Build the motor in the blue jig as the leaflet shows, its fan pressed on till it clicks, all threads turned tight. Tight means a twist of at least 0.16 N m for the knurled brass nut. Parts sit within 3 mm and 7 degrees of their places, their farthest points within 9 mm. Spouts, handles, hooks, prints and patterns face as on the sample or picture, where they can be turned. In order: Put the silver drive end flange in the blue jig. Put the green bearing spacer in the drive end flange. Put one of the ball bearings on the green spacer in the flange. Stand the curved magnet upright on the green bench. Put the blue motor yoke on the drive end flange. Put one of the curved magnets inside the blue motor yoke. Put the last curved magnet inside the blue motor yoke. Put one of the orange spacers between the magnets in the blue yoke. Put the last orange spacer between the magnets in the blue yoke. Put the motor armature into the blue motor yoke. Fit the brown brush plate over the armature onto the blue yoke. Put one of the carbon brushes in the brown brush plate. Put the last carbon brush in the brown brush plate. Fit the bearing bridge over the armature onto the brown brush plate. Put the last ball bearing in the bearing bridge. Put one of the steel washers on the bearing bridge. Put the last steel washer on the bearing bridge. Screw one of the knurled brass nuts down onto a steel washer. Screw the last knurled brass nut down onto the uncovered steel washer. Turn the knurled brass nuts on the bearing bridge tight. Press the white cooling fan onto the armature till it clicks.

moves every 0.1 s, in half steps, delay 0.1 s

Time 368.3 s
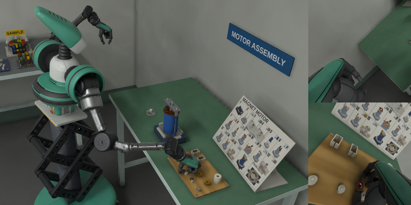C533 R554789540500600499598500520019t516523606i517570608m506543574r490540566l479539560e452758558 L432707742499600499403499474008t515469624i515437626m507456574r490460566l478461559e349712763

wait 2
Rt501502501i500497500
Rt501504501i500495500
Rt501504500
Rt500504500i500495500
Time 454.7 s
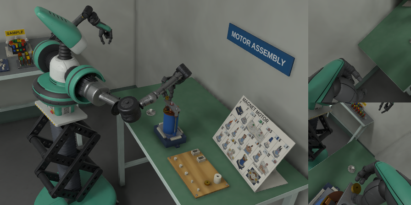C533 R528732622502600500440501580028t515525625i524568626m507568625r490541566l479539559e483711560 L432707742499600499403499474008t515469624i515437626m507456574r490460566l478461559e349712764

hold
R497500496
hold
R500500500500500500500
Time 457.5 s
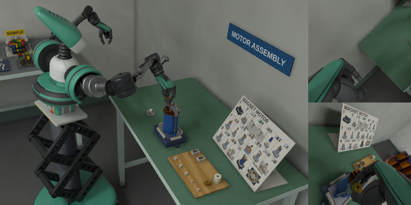C533 R528732623501600499573499432017t517528624i523561625m506560625r490542556l478542551e475678562 L431707742499600499403499474008t515469624i515437626m507456574r490460566l478461559e349712763

R499500494498618500500e511430610
R499498494498620500500
R500498492498620500500
R501498494498596500500
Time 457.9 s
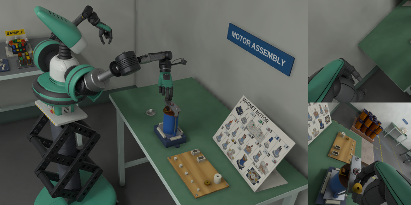C533 R528732623500600500499500400017t515527624i524559625m506560625r490543556l478542551e478664583 L431707742499600499403499474008t515469624i515437626m507456574r490460566l478461559e349712763

R501498494498550500500t502518495i499495498
hold
hold
hold
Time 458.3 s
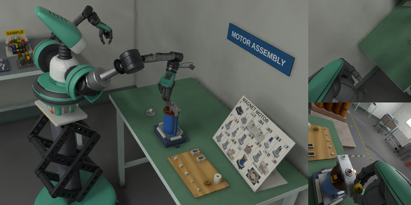C533 R528732623500600499457499410017t512527624i524558624m506560625r490543556l478542551e481665589 L432707742499600499403499474008t515469624i515437626m507456574r490460566l478461559e349712763

Rt502510498i499497499m500497499
R501498494500502500500t500501500i500499500m500499500
Rt500499500i500501500m500501500
Rt500499500i500502500m500502500
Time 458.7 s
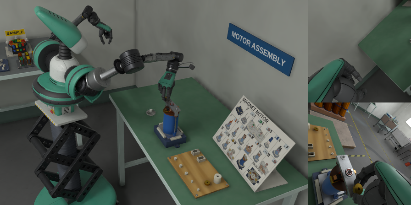C533 R528732623500600499457499410019t512525624i524558625m506561625r490543556l478542551e482665589 L432707742499600499403499474008t515469624i515437626m507456574r490460566l478461559e349712763

Rt501499500i500503500m500503500
Rt501499500i500503500m500503500
Rt501499499i500503500m500503500
hold
hold
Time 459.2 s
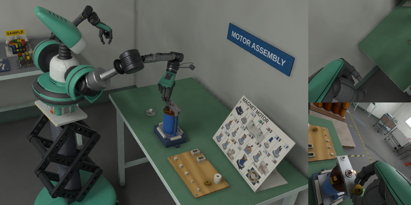C533 R528732622500600499456499410027t512522624i524562624m506565625r490543556l478542551e481665589 L432707742499600499403499474008t515469624i515437626m507456574r490460566l478461559e349712763

hold
R498498502500486500500
R497496505500462498500
R497494505500434498500t500501500i500502500m500502500r500499501l500499501
R496496503502410498500t502503501i500504501r500498504
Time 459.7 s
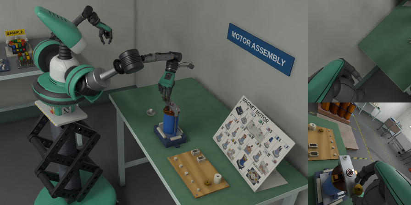C533 R528732623501600499468499405027t512522623i524563625m506565625r490543556l478542551e481664588 L432707742499600499403499474008t515469624i515437626m507456574r490460566l478461559e349712763

R498500502502396500500t502503501l501498505
R498500500500392500500r500499507l501499503
R500500500500392500500t501502500i500501500m501501500l501499506e467522415
R498500502500392500500t501501500i500501500r500500504
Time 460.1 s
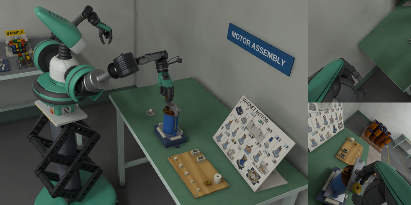C533 R528731623501600499539499408027t514524624i524567625m506567625r490540561l478540555e475665575 L431707742499600499403499474008t515469624i515437626m507456574r490460566l478461559e349712763

R498500502500392500500r500500502l500499504
R499500504500394500500l500500502e456558411
R499500506500394498500r500500501e443538428
R497498505500394498500
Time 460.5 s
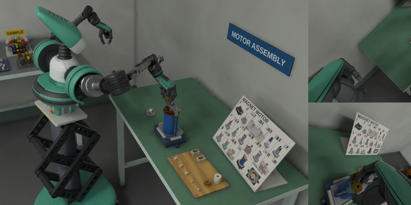C533 R528732623500600499593499464027t515525624i524568625m507568625r490540565l478539559e467676555 L432707742499600499403499474008t515469624i515437626m507456574r490460566l478461559e349712763

R496498503500394500500
R500498500500400500500
R502496500500404498500
R504496497500406498500e504558481
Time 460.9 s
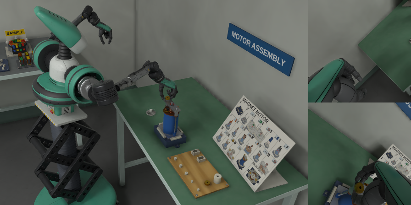C533 R527732623501600498592500539028t515525624i524568625m507568625r490540566l478539560e456682545 L431707742499600499403499474008t515469624i515437626m507456574r490460566l478461559e349712763

R504496497500406500500e529576490
R502498500500400500500
R502498500498394500500
R502500500498392500500
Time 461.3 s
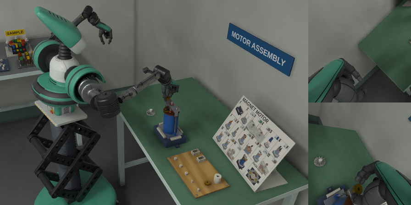C533 R528732623501600499545501589028t515525624i524568625m507568625r490540566l478539560e460695543 L431707742499600499403499474008t515469624i515437626m507456574r490460566l478461559e349712763

R502500500500390500500
R502500500498390500500
R502500498498392498500t499502500
R500500498498424500500t499503500
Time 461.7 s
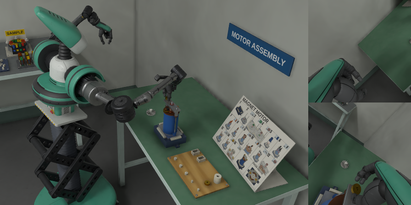C533 R528732623501600499466501594029t515524625i524568625m507568625r490540566l478539560e477707553 L431707742499600499403499474008t515469624i515437626m507456574r490460566l478461559e349712763

R500500498498466500500
hold
Rt500502499
hold
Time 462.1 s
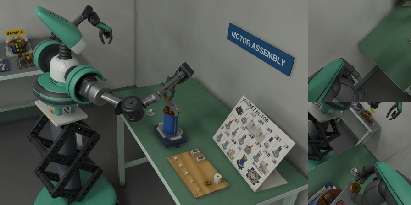C533 R528732623501600500436501577027t515525625i524568625m507568625r490540566l478539560e484712562 L432707742499600499403499474008t515469624i515437626m507456574r490460566l478461559e349712764

R500500500
Rt501501500i500496500m500496500
R500500498498502502500t501500500i500495500m500495500
R499502494498518502500i500495500m500495500
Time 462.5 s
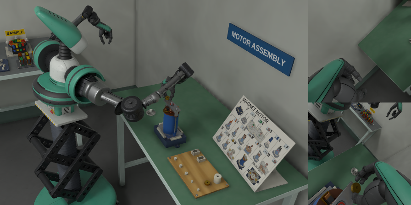C533 R528732622501600499436501577026t515526624i524567625m507567625r490540566l478539560e484712562 L432707742499600499403499474008t515469624i515437626m507456574r490460566l478461559e349712763

R499502496498558502500i500494500m500495500
R500500498500594500500i500499500m500495500
R500498498500610498500i499498499m500499500e415438421
R498498498500614498500t500507498i499496498m499497498r500500499l501500499
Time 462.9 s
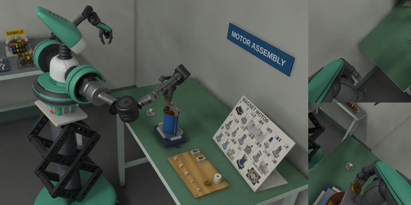C533 R528733622500600498470502595021t515526624i524562626m507562626r490540566l478539560e476706553 L432707742499600499403499474008t515469624i515437626m507456574r490460566l478461559e349712763

R500500498502616500500t501513497i499492498m499494497r500500497l501500497
R500502500502612500500t501517496i499491497m499491496
R500500500500606498500t502515496r500500497l501500497e446436486
R498500500500602498500t502515496i498491497m500491496r500500497
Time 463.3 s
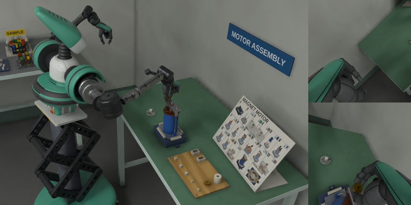C533 R528732622499600498550502586018t515528624i524561625m506562625r490540564l479539557e460694543 L431707742499600499403499474008t515469624i515437626m507456574r490460566l478461559e349712763

R498502500500600498500l501500498
R500502498500598498500r500500497l500500498e509454523
R499502496498600500500l500500498
R499502496498602500500e557486542
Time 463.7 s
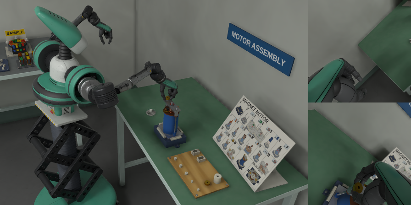C533 R528732622500600498595501530017t515529624i524561625m506562625r490540561l479539555e457683545 L432707742499600499403499474008t515469624i515437626m507456574r490460566l478461559e349712764

R499502496498602498500i498490497r500501497l500501498e567492550
R498500492498598498500e555468563
R500502492498596500500e534428581
R500502492496602501500t499515496r500501499l500501499e527416599
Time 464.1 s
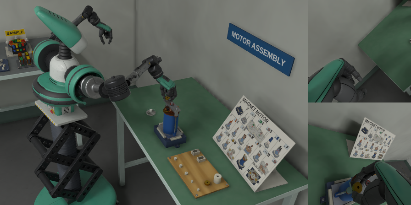C533 R528732622500600499591500459017t517529624i524561625m506561625r490541557l479540552e469678555 L432707742499600499403499474008t515469624i515437626m507456574r490460566l478461559e349712763

R499500494496610501500m500495498e530436604
R501500494496614501500
R501500494498614498500t498517495r500501499l500501499
R501498494498614498500
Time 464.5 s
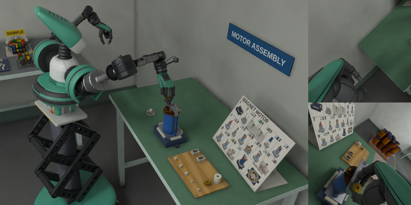C533 R528732623500600499537499407017t516527624i524559625m506560624r490542557l478541551e475665576 L431707742499600499403499474008t515469624i515437626m507456574r490460566l478461559e349712764

R501498494498608500500
R501498496498572500500t503518495i499494498r499501500
R501498496498530500500
hold
